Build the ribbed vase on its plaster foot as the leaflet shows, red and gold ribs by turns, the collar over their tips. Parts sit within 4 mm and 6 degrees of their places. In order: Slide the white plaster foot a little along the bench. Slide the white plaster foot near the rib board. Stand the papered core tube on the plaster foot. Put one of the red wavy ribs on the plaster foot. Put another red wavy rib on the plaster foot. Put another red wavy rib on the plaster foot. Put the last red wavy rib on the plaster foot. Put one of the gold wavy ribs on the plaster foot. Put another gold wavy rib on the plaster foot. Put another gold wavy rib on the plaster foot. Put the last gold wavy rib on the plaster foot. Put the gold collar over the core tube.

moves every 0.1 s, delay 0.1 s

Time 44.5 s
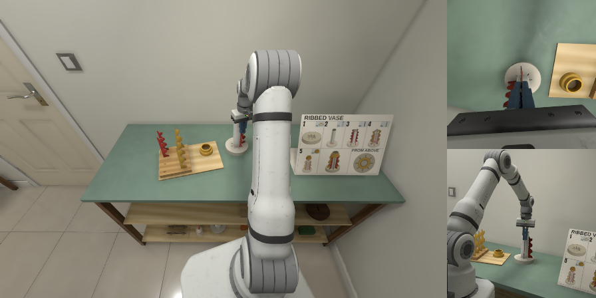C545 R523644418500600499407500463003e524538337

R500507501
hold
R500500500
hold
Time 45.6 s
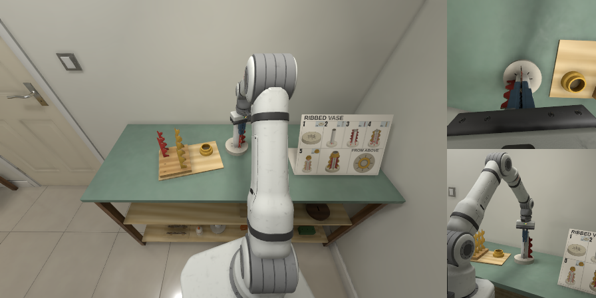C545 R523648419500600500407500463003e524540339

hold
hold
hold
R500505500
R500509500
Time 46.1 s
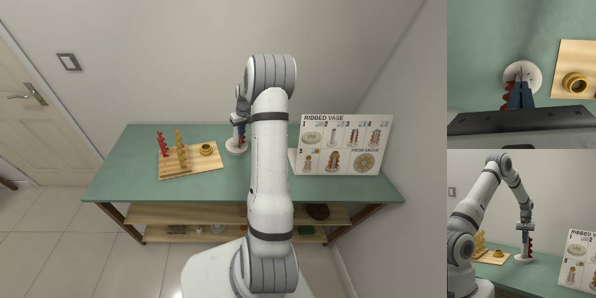C545 R523649419500600500407500463003e524540339

R500511500
R500509500
hold
hold
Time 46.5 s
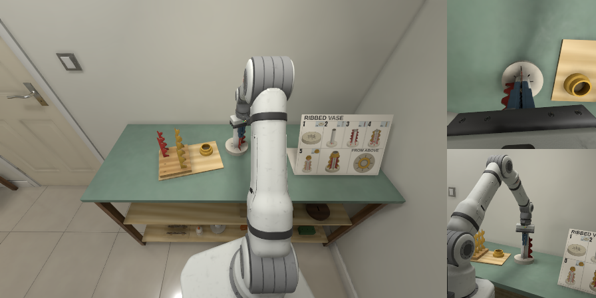C545 R523652419500600500407500463003e524541341

R500502500500500500510
hold
hold
hold
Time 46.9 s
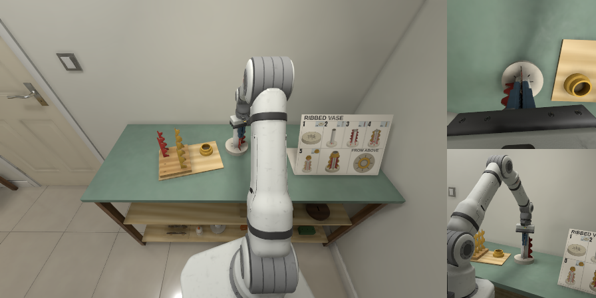C545 R523653419500600500407500463012e524541341

hold
hold
hold
R501491500
R500480500
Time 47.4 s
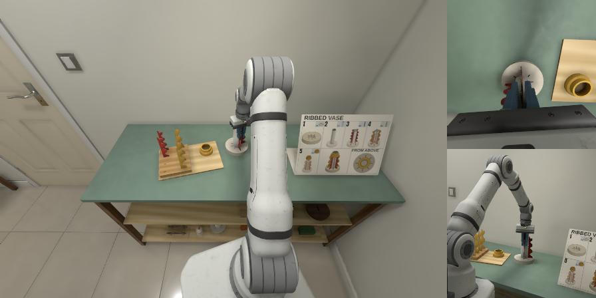C545 R523652419500600500407500463013e524541340

R500466499
R497459498500499500500
R489460496500495500500
R477467494500490500500
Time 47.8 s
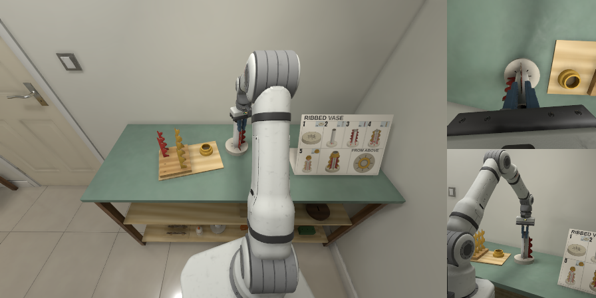C545 R521637418500600500408500461013e523536334

R460475490500484500500
R447479487500478500500
R438484484500474500500
R434487484500472500500
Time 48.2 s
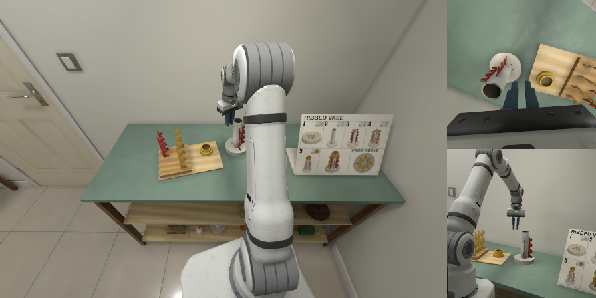C545 R501627414500600501423500436013e516532328

R432492483499471500500
R432496483500471500500
R432500484500471500500
R432501483500471500500
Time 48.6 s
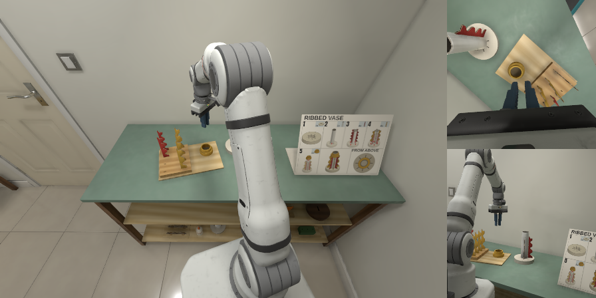C545 R473625407501600501457501410013e504532325

R431503483500471501500
R432506483500472501500
R435511485500473500500
R439516486500474500500
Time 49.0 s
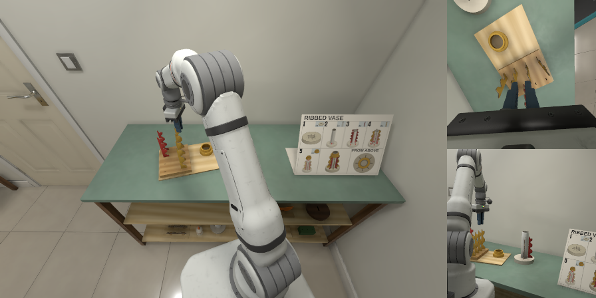C545 R444628400500600500496500400013e491536325

R448517488500478501500
R459514490500483501500
R472510493500488501500
R483506496500493500500
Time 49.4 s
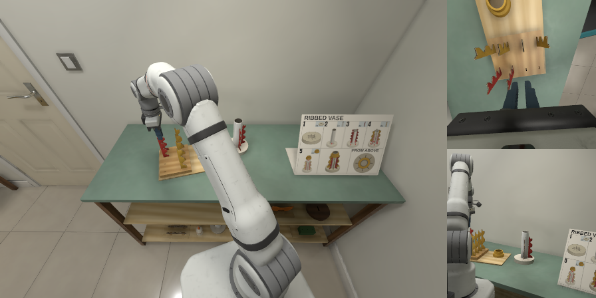C545 R426634395500600500523500403013e482542326

R493503498500497500500
hold
hold
R500499500
R500499501500500500511
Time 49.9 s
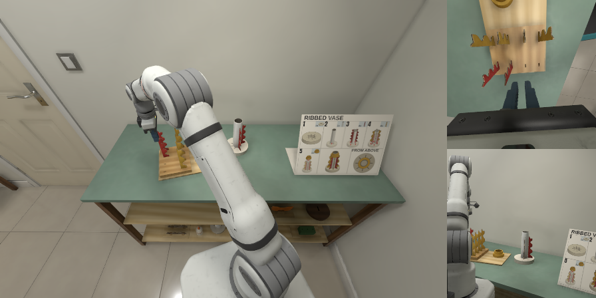C545 R424635395500600500525500403013e480543327

R500499507
R500500514
R500503520
R500508522
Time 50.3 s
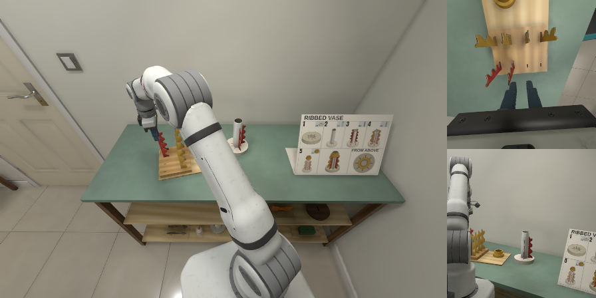C545 R424635399500600500526500403024e479546330

R500516516
R500524507
R500528501
R500527500
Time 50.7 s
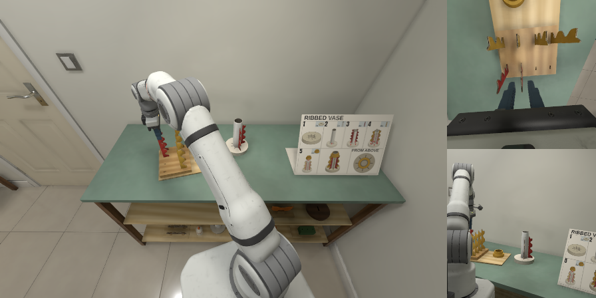C545 R424643404500600500525500403024e478552334

R500522500
R500515500
R500507500
R500502499
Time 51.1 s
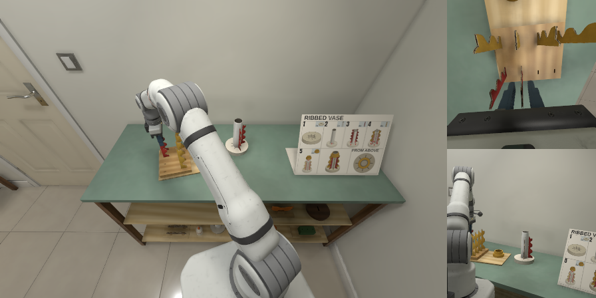C545 R424651404500600500525500403024e477554336

hold
hold
R500500500500500501476
hold
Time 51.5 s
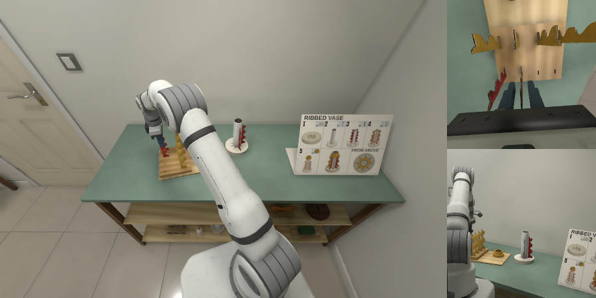C545 R424651404500600500525500403024e477554336

R500499500500500500500
R500499500
hold
hold
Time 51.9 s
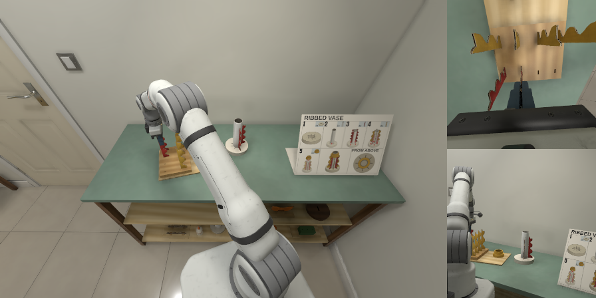C545 R424651404500600500525500403003e477554336

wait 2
R500492500
R500483500
R501474498500502500500
R503472495500504500500
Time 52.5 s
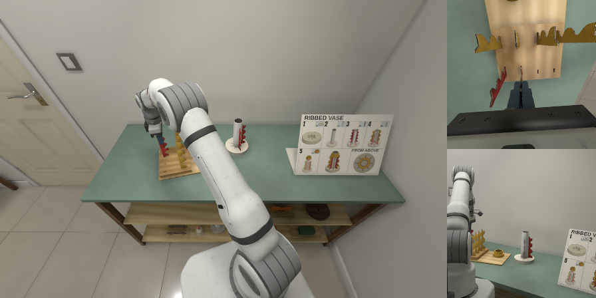C545 R424647404500600500525500403003e478552334

R507480487500510500500
R512490478500518500500
R518497465499529500500
R524499455499538500500
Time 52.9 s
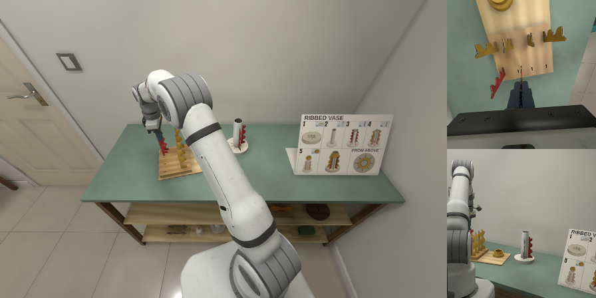C545 R428640397500600500506500400003e482542327

R528500450499543500500
R530500451499543500500
R532501459499541500500
R536501469499538500500
